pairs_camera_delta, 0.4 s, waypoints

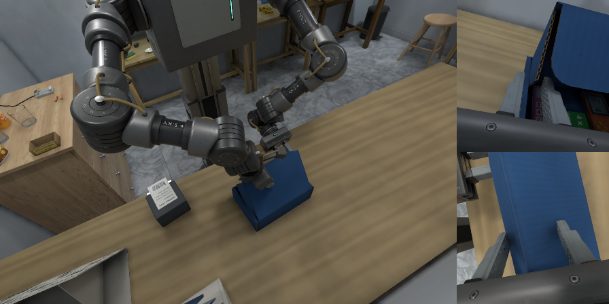R 111 73 695, 39 28 88, 48 75 -45, 62. L 225 30 796, 49 79 -35, -87 44 -23, 23. Base. Camera 762, -11 -64 -76

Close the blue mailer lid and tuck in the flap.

R: position x=-2 y=+2 z=+6 rotation rx=-3.1 ry=+1.5 rz=-0.8 grip=-1 | L: position x=+20 y=-49 z=+9 rotation rx=+25.0 ry=+10.5 rz=+6.1 grip=+7
